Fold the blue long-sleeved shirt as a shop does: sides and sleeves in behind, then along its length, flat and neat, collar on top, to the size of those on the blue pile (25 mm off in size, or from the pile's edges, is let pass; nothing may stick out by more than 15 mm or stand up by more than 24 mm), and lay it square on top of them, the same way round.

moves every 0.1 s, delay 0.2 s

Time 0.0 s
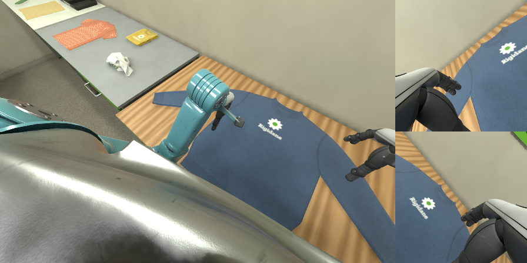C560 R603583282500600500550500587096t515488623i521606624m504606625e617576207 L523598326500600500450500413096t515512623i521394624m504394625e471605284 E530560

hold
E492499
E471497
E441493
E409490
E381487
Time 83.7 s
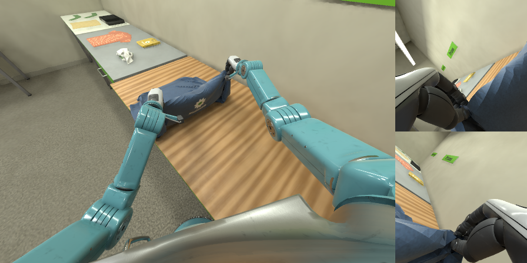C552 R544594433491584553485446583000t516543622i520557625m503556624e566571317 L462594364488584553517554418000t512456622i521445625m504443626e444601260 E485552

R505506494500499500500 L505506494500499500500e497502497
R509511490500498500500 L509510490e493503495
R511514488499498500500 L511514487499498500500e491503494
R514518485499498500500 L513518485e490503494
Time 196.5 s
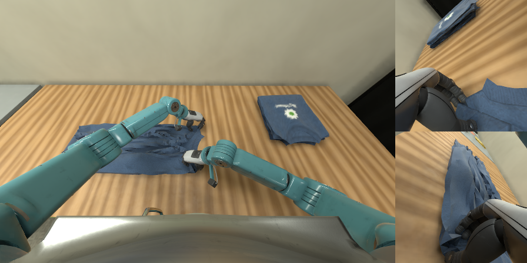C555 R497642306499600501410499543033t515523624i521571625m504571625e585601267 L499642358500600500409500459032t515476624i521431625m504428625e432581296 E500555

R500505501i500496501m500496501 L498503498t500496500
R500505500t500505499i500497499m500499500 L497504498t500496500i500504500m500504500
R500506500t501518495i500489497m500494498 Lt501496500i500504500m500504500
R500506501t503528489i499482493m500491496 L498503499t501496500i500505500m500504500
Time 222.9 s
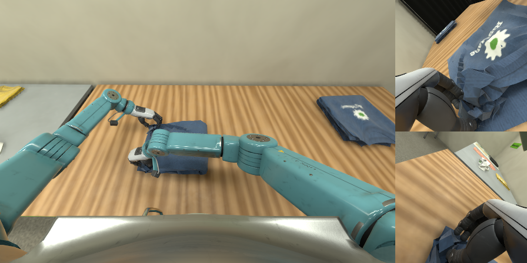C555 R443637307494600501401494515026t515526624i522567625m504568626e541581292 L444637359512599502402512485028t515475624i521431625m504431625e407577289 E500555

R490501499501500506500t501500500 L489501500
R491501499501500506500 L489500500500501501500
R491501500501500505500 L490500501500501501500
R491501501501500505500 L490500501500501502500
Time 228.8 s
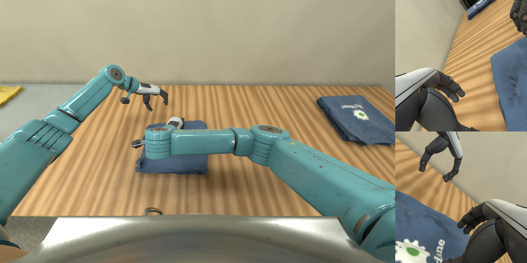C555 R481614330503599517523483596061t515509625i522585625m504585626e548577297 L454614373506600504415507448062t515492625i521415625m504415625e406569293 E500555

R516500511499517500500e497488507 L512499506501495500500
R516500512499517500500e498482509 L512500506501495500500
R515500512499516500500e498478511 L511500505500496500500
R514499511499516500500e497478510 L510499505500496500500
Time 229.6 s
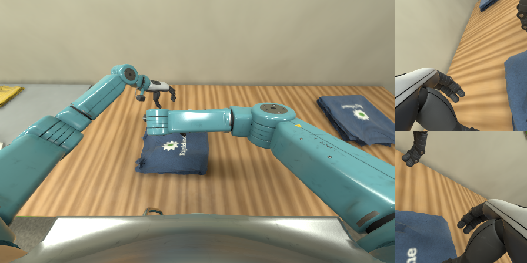C555 R494613338509599511564485576061t515509625i522585625m504585626e546564304 L463613377506600505422507438062t515492625i521415625m504415625e411569296 E500555

Re499497501
R501500501
hold
hold
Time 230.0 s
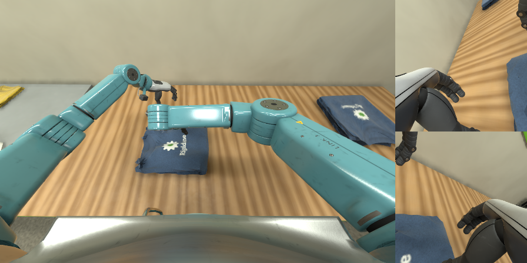C555 R496613340510599510569486571061t515509625i522585625m504585626e545562305 L465613378506600505423507436062t515492625i521415625m504415625e413569297 E500555

B499501497
B497506489
B493514477
L499500500 B489523465
B487530454
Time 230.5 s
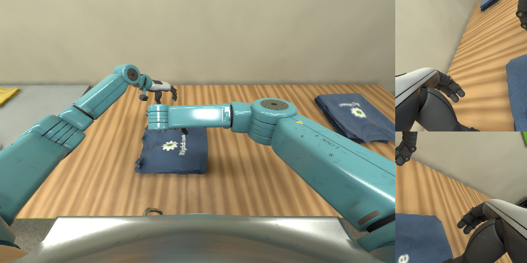C555 R496613340510599510569486571061t515509625i522585625m504585626e545562305 L464613378505600505423507436062t515492625i521415625m504415625e412569296 E500555

B485535444
B483540436
B481544430
B480547427
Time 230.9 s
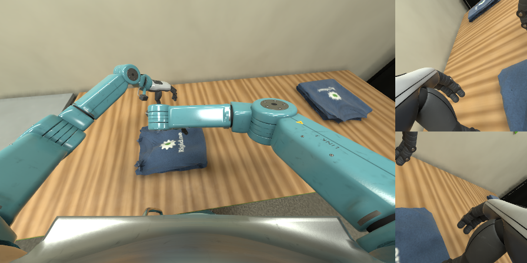C555 R496613340510599510569486571061t515509625i522585625m504585626e545562307 L465613378506600505423507436062t515492625i521415625m504415625e413569296 E500555

B480548425
B480548424
B480546426
B481543431
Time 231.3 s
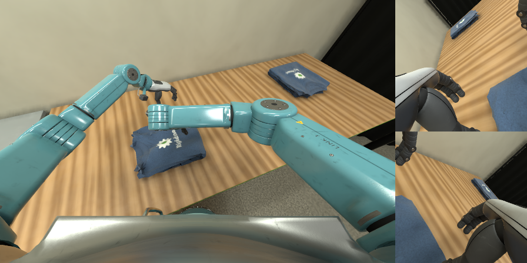C555 R496613340510599511569486571061t515509625i522585625m504585626e545562307 L465613378506600505423507436062t515492625i521415625m504415625e413569296 E500555

B483540437
B485535444
B487529453
B490522464
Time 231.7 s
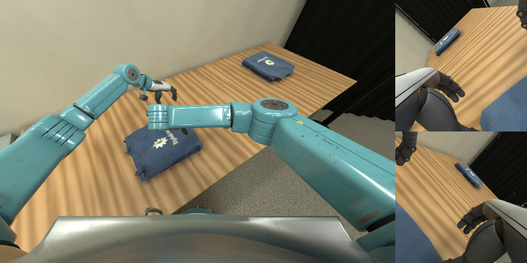C555 R496613340510599511569486571061t515509625i522585625m504585626e545562307 L465613378506600505423507436062t515492625i521415625m504415625e413569296 E500555

B493515476
B497508488
hold
hold
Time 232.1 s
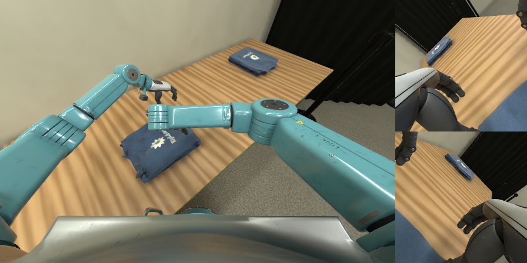C555 R496613340510599511569486571061t515509625i522585625m504585626e545562305 L465613378506600505423507436062t515492625i521415625m504415625e413569297 E500555

hold
hold
hold
hold
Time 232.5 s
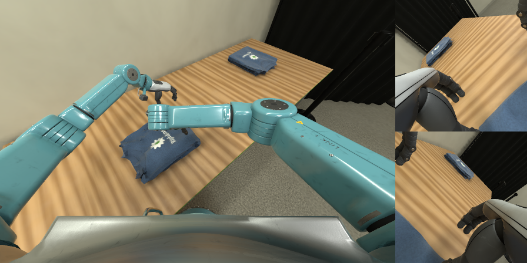C555 R496613340510599510569486571061t515509625i522585625m504585626e545562305 L465613378506600505423507436062t515492625i521415625m504415625e413569297 E500555

hold
R500503500 L500503500
R501506501499500501500 L501506501
R501511502498500502500 L502511502499500501500
R502514502498501502500 L501514502
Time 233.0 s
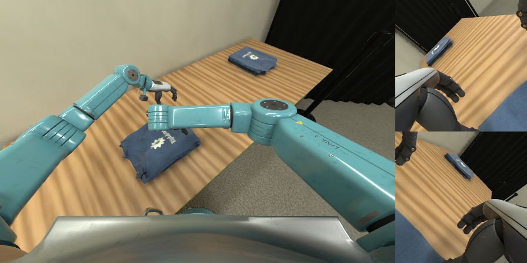C555 R496614340510599510569486571061t515509625i522585625m504585626e545562305 L465614378506600505423507436062t515492625i521415625m504415625e413570297 E500555

R502515502498501502500 L501516501499500502500
R501516502498501502500 L501516501
R501516502497500503500 L501516501499500501500
R501516501497500503500 L501516501499500501500
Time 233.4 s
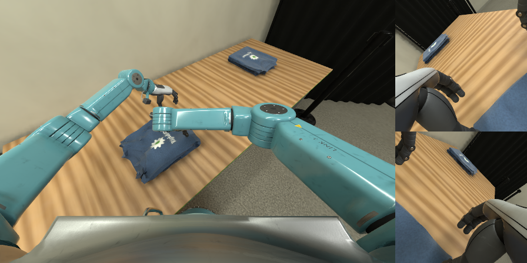C555 R497620341507600507570490571061t515509625i522585625m504585626e546564304 L465620378504600503423505436062t515492625i521415625m504415625e416571298 E500555

R501516501498501502500 L501516501499500501500
R501516501498501502500 L500516501499500502500
R500515500498500502500 L500516501
R500516500498500502500 L500516501499500501500
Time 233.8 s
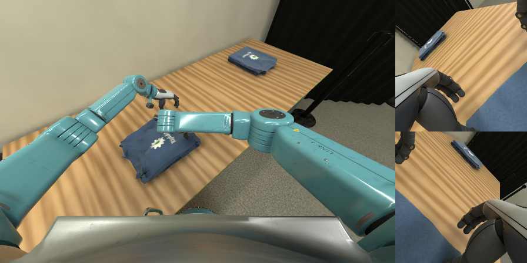C555 R497627341504600503571495570061t515509625i522585625m504585626e546568302 L465627379502600501423503436062t515492625i521415625m504415625e419572298 E500555

R500516500499501502500 L500516500499500501500
R500516500499501502500e498504498 L499516500
R499516500t500499500 L499516499499500501500
R499515500499501501500 L499515499499500501500
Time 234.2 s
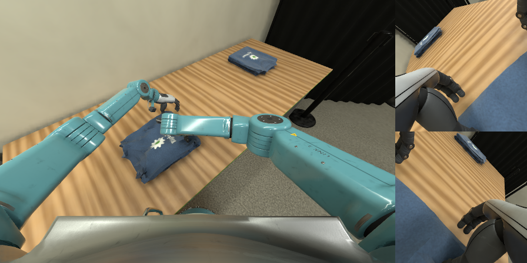C555 R497634341501600501572499570061t515509625i522585625m504585626e546571301 L465634379500600500423500436062t515492625i521415625m504415625e423573299 E500555

R499513499 L499512500
R500509499499500501500 L499509500500500501500
R500507499t501500500
R500507499
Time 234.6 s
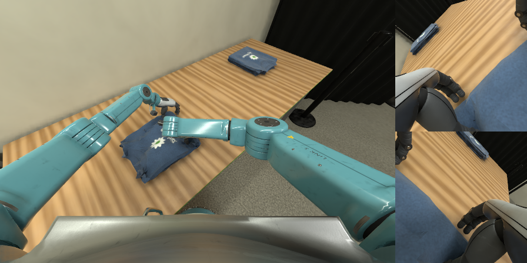C555 R496638341499600499572501569062t514508624i522585625m504585626e545572300 L465639379499600499423499436062t515492625i521415625m504415625e426574299 E500555

Rt502500500
hold
L500502501
Lt500499500
Rt503500501
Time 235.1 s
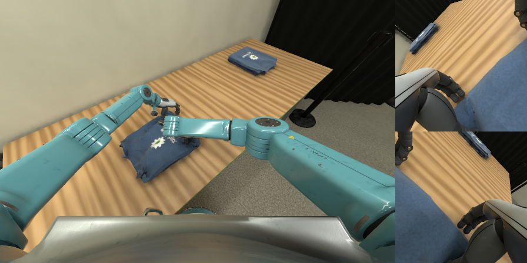C555 R496639341497600498572503569062t514508624i522585625m504585626e546573300 L465640379499600499423498436062t515492625i521415625m504415625e427574299 E500555

hold
hold
Rt503499500
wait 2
R500506499499500500500t503499501 L499502500499500501500
R500506500498500502500t504499501 L499503501
R501506500497500503500 L500503501498500502500
R501506500496500503500 L500503501498500502500
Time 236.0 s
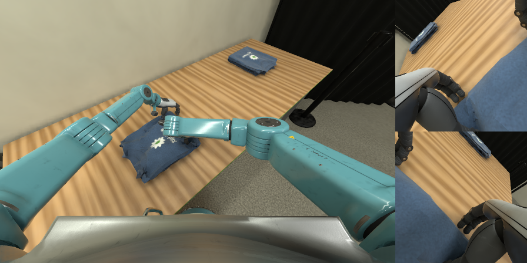C555 R496639341496600497572505570062t515509624i522585625m504585626e547573300 L465640379497600498423497436061t515492624i521415625m504415625e428574300 E500555

R500506500496500503500 L500504501498500502500t499499500
R500505500496501504500 L500504501498500502500
R500505500496501504500 L500504500498500502500
R500505500497500503500 L500504500499500502500
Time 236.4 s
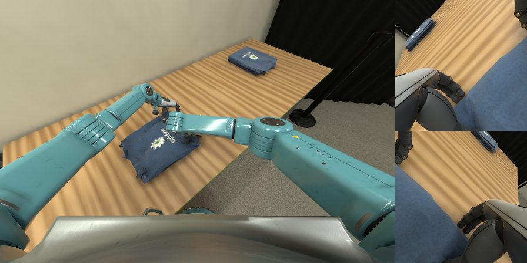C555 R496639341491599492571512569062t516508625i522585625m504585626e549573300 L465640379495600496423493436062t515492624i521415625m504415625e431572301 E500555

R500503499498500501500t502500500 L500503500499500501500
R499503499
Rt501500500
hold
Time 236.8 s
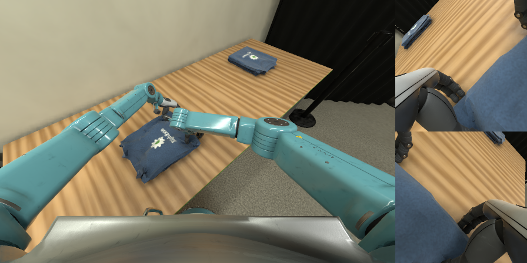C555 R496640341485598487571520568062t516508625i522585625m504585626e551573301 L465641379492599493424489436062t515492624i521415625m504415625e433571302 E500555

Rt500499500
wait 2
Rt500502500i499498500m500499499 L499503500t500498500i500501500
R499502499t500510500i499493500m500496499 L498503499t500491500i500505500m500503500
R498501498t500518498i499488499m500494499 L497503499t501483498i499511499m500506499
R498501498t502529495i500482498m500490499 L497503498t502472496i499517498m500510499
R499502499t500497500i501500500m500497500 Lt502473495i500516497m500510498
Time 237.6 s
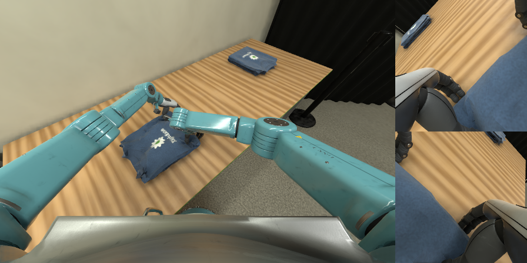C555 R496640341485598486571520568054t515512624i521580625m504583625e550573301 L464641379492599493424489436057t515489624i521418625m504417625e433571302 E500555

Rt500500501i500499501m500499501 L499504499t499507501i501496501m500501501
R500502499t500506499i500495499m500497500 L498504499t499504501i500498501m500499501
R498502498t500513498i500489498m500495499 L497504498t500495500i500505500m500502500
R498502498t501520496i500486497m500493499 L496504497t501484497i500513498m500506499
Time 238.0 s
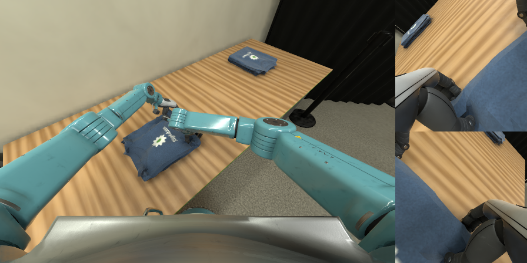C555 R495639340486598487571520568040t516521624i521574625m504577625e550573300 L464641378492599493424490436034t516475623i521428625m504424625e431572302 E500555

R499502499t501517496m500494499 L496504498t501483496i500513497m500507499
R499502499t501519495i499488497m500494499 L497504498500500500500t501482495i499513497m500508499
R499502499t500513496i499491498 Lt501488497i499507498
R499502498t501514496i499490498m500496500 L498504498i500507498
